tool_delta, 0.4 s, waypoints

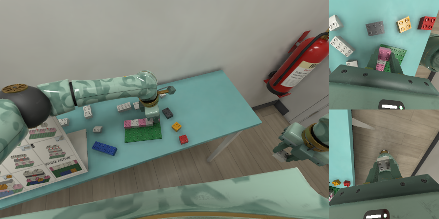R 385 491 144, -1 100 0, 70 1 -72, 30. L -38 562 326, 12 99 2, 15 0 -99, 30. Base. Head -9 57. Camera 622, 0 84 54, 100 0 0

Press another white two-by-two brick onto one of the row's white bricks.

R500499499500500500490 L500498504500500500470 B500500500 E499495
